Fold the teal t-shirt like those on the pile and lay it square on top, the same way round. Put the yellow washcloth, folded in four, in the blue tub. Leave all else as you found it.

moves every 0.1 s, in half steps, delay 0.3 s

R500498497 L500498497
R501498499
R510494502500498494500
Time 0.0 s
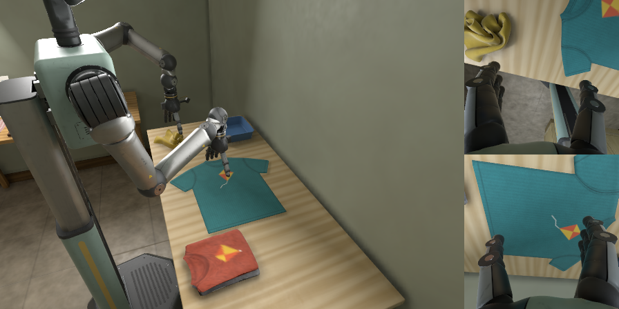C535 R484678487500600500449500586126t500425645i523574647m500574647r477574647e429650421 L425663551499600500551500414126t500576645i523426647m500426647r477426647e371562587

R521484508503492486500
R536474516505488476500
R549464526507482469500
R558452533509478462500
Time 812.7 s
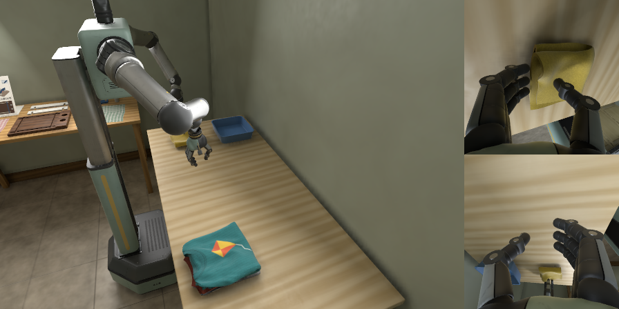C535 R460686508505599516406510467039t500471645i523527647m500527647r477528647e456590425 L420713622511595470533468411040t500530645i523472647m500472647r477472647e377588678

L493508495506500503500t500501500i500499500m500499500r500499500
L494506497504500502500
L496506498504500502500i500499500r500499500
L497504497504500502500
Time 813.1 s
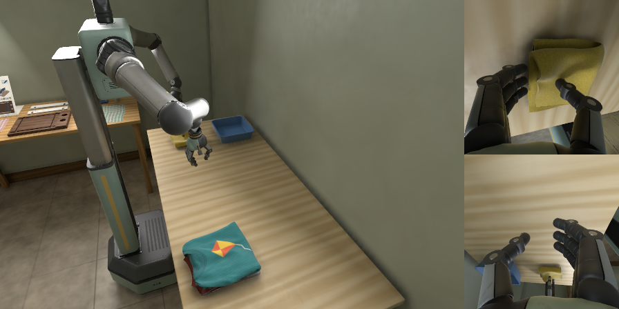C535 R460686508505599516406510467039t500471645i523527647m500527647r477528647e456590425 L418716621509597477533475409046t500533645i523469647m500468647r477469647e380590676

L497502497
hold
hold
Lt500501500
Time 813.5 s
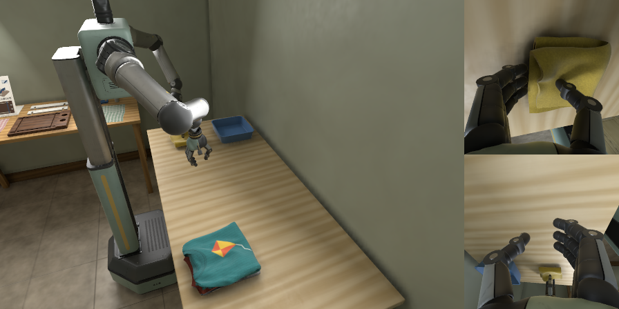C535 R460686508505599516406510467039t500471645i523527647m500527647r477528647e456590425 L418717620507598480534478408047t500533645i523468647m500468647r477468647e381591676

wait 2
L499502499
L499504499
hold
L497502500t500501499
hold
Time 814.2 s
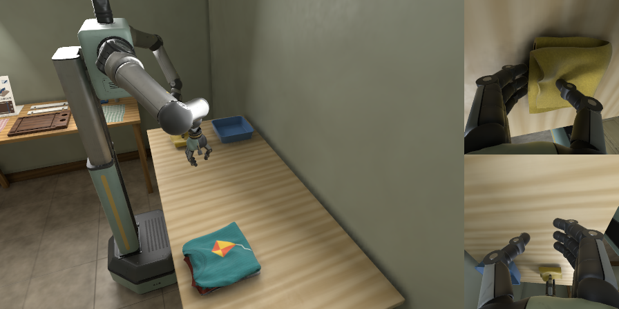C535 R460686508505599516406510467039t500471645i523527647m500527647r477528647e456590425 L418718620507598480534478408047t500533645i523468647m500468647r477468647e381591676

L499502499
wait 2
Lt500498501i500502500m500502500r500502500
L500502497499500499500t500496500i500503500m500503500
L499502496496500498500t500490498i500506499m500506499r500506499
L499502496494500497500t500485497i500508499m500509499r500508499
L500502497494500497500t500485497i500508499m500508499r500508499
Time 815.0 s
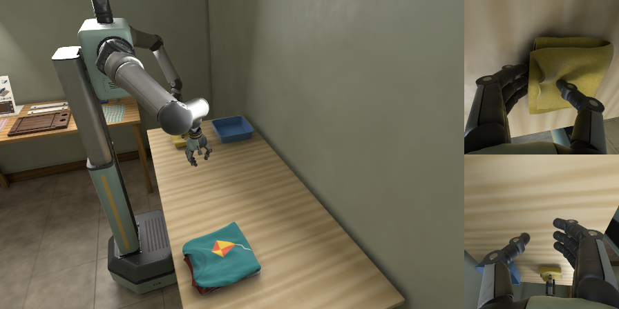C535 R460686508505599516406510467039t500471645i523527647m500527647r477528647e456590425 L418718620507598480534479408047t500533644i523469647m500469646r477469646e382591676

L500500497496500498500t500488497i500507499m500507499r500508499
L500500497494500497500t500490498i500507499m500507499r500507499
L499500496494500497500t500491498i500507499m500507499r500507499
L499502496493500498500t500492498i500506499m500506499r500506499
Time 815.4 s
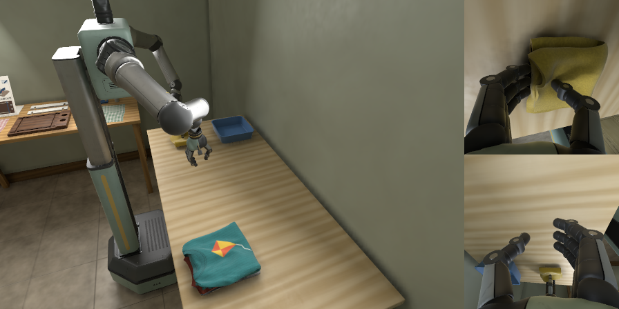C535 R460686508505599517406510467039t500471645i523527647m500527647r477528647e456590425 L418718619509597476533475409027t500522643i523476646m500476646r477476646e380592676

L500502497492500497500t500492498i500506499m500506499r500506499
L500500497492500497500t500493498m500506499
L499502496492500497500t500493498i500505499r500504500
L500502497490500495500t500493498m500505499r500504500
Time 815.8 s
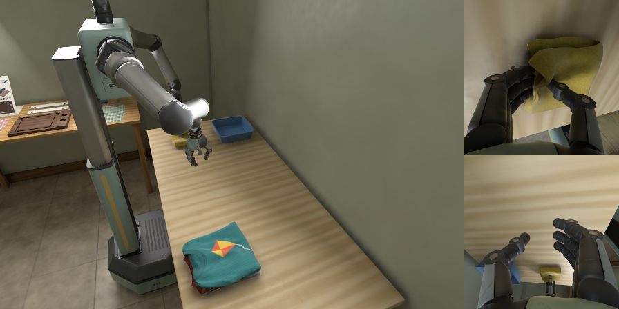C535 R460686508505599517406510467039t500471645i523527647m500527647r477528647e456590425 L418718618510595472533470411016t500516642i523482645m500482645r477483645e378592676

L500500497489500494500m500505499
L499502496487500495500t500493498i500504499
L499502496486500494500m500506499r500503499
L500500497487500495500r500504499
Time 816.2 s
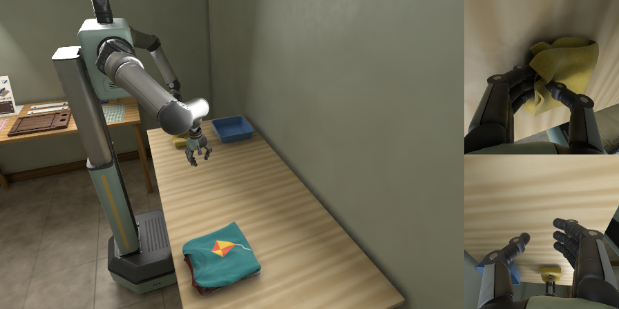C535 R460686508505599516406510467039t500471645i523527647m500527647r477528647e456590425 L419719618513593465532463413012t500514641i523486645m500484645r477486645e376592677

L500500497t500492498i500504500
hold
Lm500506499
L500502497t500491497i500504499r500504500
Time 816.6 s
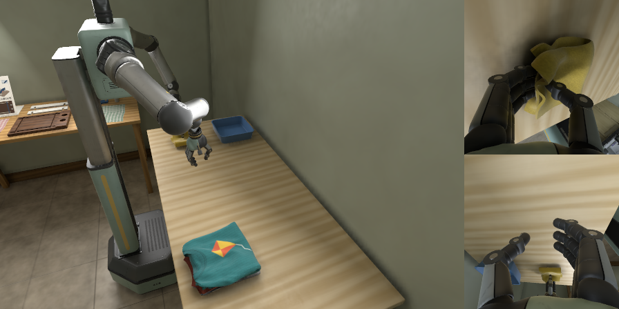C535 R460686508505599516406510467039t500471645i523527647m500527647r477528647e456590425 L419719617515589457531454416011t500514642i523487644m500485645r477487645e374593677

Li500505499m500507499
Lt500490496r500504499
Lm500507498r500504499
L500500497m500507498r500504499
Li500505498
Lt500489496r500504499
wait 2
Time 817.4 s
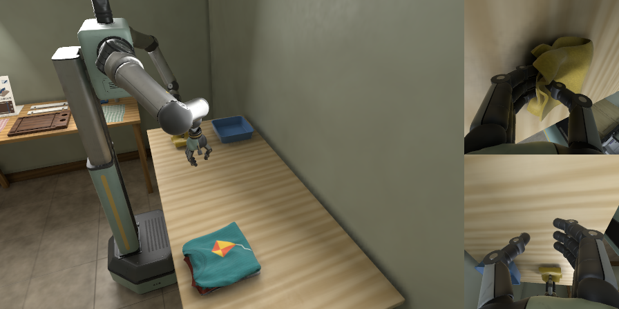C535 R460686508505599516406510467039t500471645i523527647m500527647r477528647e456590425 L419718617516589457531454417010t500514643i523489645m500486646r477489645e374593677

hold
L499494496m500508498
L500488494
L500482492r500504499
L500478492501500499500r500504499
L502478493
L500476492i500504499
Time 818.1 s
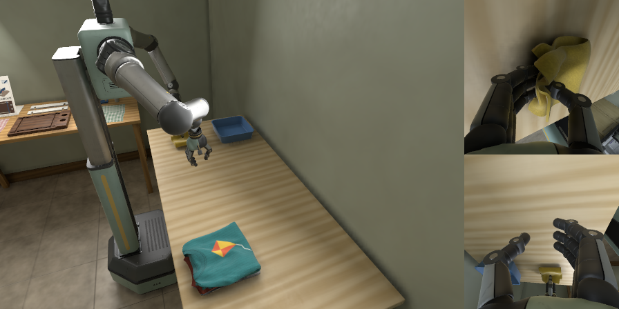C535 R460686508505599516406510467039t500471645i523527647m500527647r477528647e456590425 L419716616516589457531454417009t500513643i523489645m500486646r477490645e373591678

L503476492503500500500t500489496
L503474489504500502500
L503472486506500503500t500488495m500509497
L506472486506500503500i500505499r500504499
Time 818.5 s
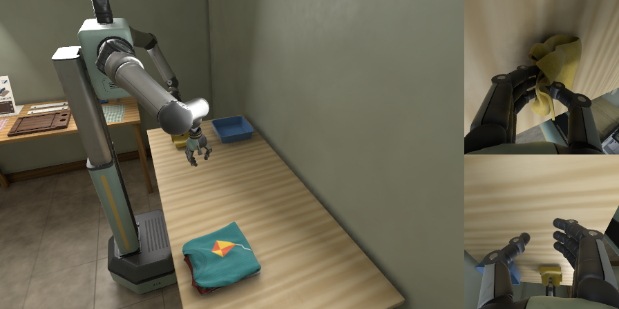C535 R460686508505599516406510467039t500471645i523527647m500527647r477528647e456590425 L420712615516589458531455416009t500513644i523490645m500486646r477490645e372589678

L508470482506502503500
L506468480504502502500
L509468481504500502500i500505498m500510497r500505498
L508470482506500503500t500488495
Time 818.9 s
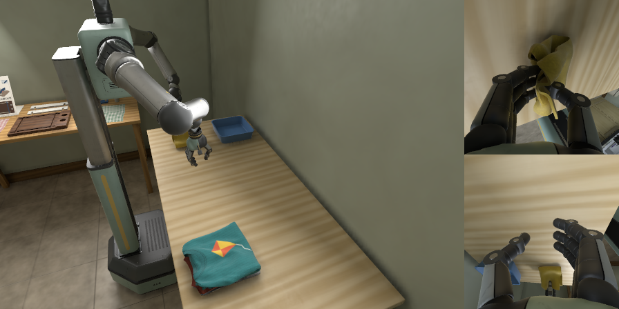C535 R460686508505599516406510467039t500471645i523527647m500527647r477528647e456590425 L421706612514591462531459414009t500513644i523490646m500486646r477491645e374587679

L505478487504500502500
hold
hold
hold
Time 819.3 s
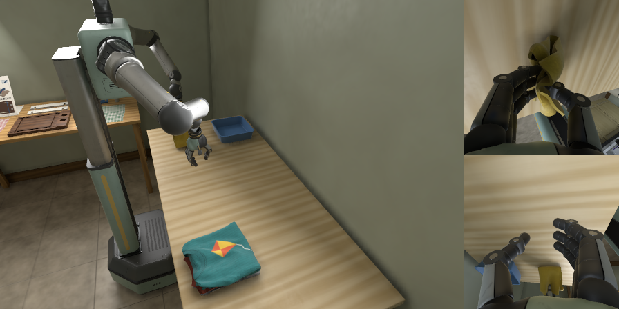C535 R460686508505599516406510467039t500471645i523527647m500527647r477528647e456590425 L423700608513593465532463413009t500513644i523491646m500486647r477491645e376585679

hold
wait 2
L503478494503500500500
L508458488
L510450488506500500500e517476501
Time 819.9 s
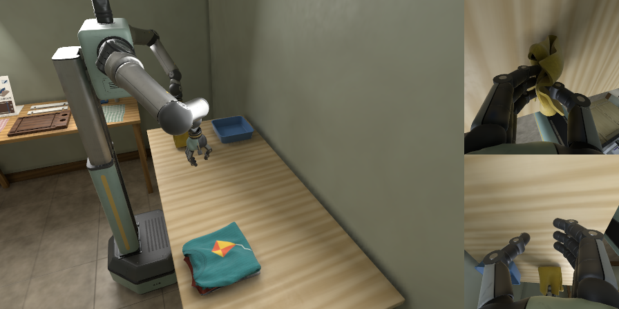C535 R460686508505599516406510467039t500471645i523527647m500527647r477528647e456590425 L423700608513593465532463413009t500512644i523491646m500486647r477491645e376585679

L512452489507500502500e524474500
L513452491506500503500
L514454492504500502500
L519454496504500502500
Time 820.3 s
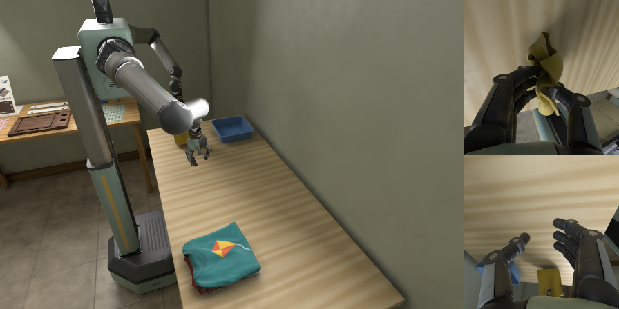C535 R460686508505599516406510467039t500471645i523527647m500527647r477528647e456590425 L424692607512594468532466412009t500512644i523491646m500486647r477491645e379580679

L524452500506500500500
L531452504506500500500
L537452507506500500500
L545454513506500500500
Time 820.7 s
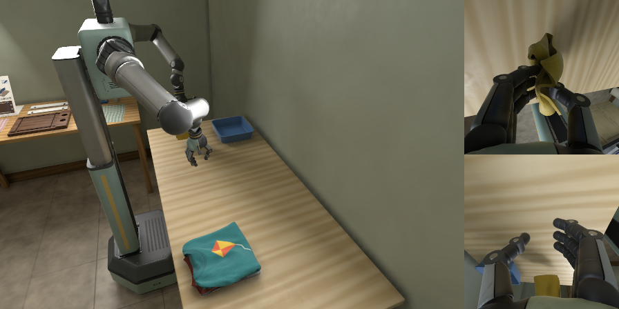C535 R460686508505599516406510467039t500471645i523527647m500527647r477528647e456590425 L429682606511595472533470410009t500512644i523491646m500485647r477491645e382576679

L549458515504498499500
L550468516504498499500e534472487
L552476518506500500500e536474489
L557482518504500499500
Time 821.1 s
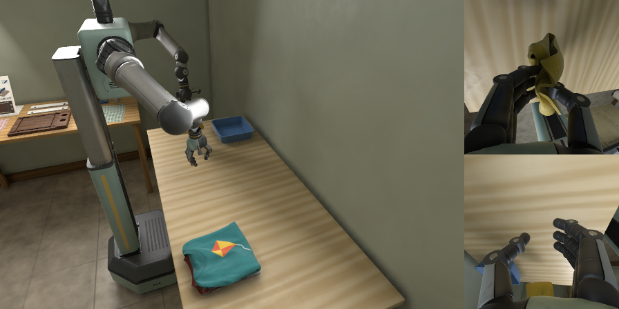C535 R460686508505599516406510467039t500471645i523527647m500527647r477528647e456590425 L438672608512596476533473409009t500512644i523491646m500485647r477491645e387570678

L562488519506500497500
L567492522
L573494525503500497500
L575494526504498496500
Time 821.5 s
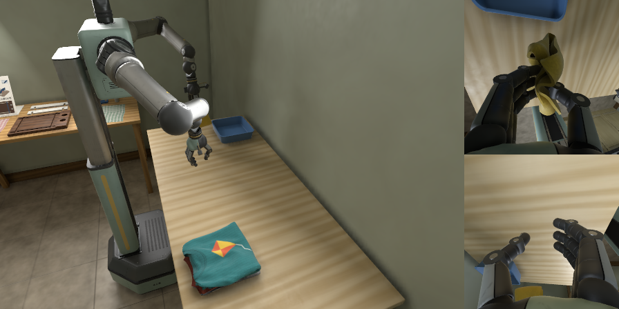C535 R460686508505599517406510467039t500471645i523527647m500527647r477528647e456590425 L450667612512597479533476409009t500512644i523491646m500485647r477491645e395566675

L574494524504498496500
L568494524504500496500
L561496522
L554498521503500497500
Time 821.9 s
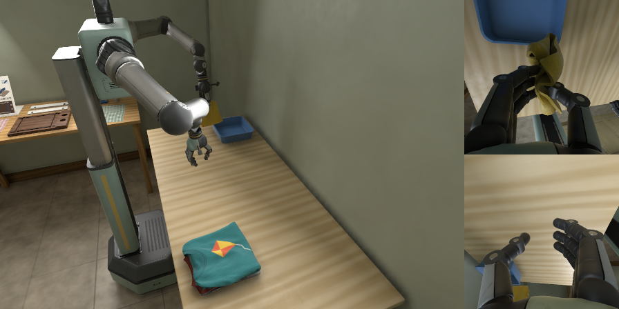C535 R460686508505599516406510467039t500471645i523527647m500527647r477528647e456590425 L466666617514597482533478408009t500512644i523491646m500485647r477491645e403566670

L546500517
L545502516e532496476
L543504514
L540504514500498497500
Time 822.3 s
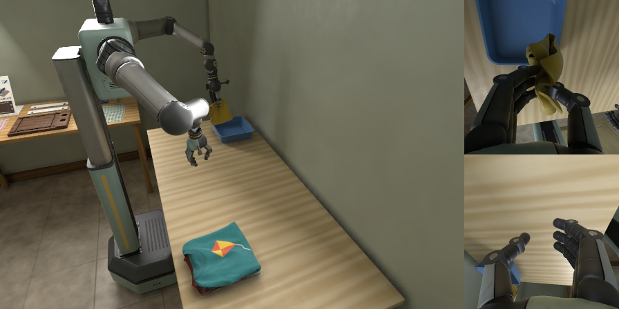C535 R460686507505599517406510467039t500471645i523527647m500527647r477528647e456590425 L480666622515597483533479408009t500512644i523491646m500485647r477491645e409566666

L538506514
L535506514501500499500
L532508511
L528510510501500499500
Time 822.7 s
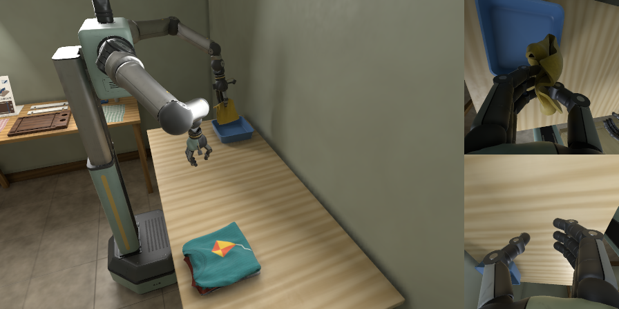C535 R460686507505599517406510467039t500471645i523527647m500527647r477528647e456590425 L490667625516597483534479408009t500512644i523491646m500485647r477491645e415566662

L522512509
L511508506500498497500
hold
hold
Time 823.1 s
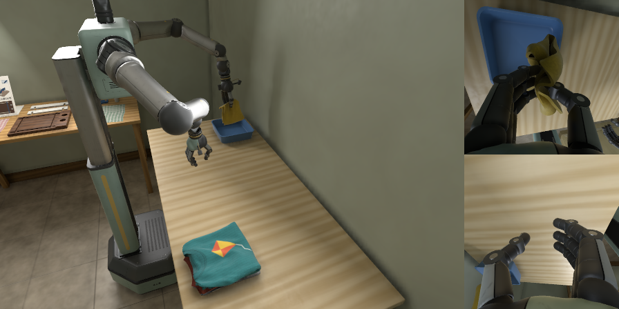C535 R460686507505599517406510467039t500471645i523527647m500527647r477528647e456590425 L497670627516597484533479408009t500512644i523491646m500485647r477491645e420568657

L497496500
hold
hold
hold
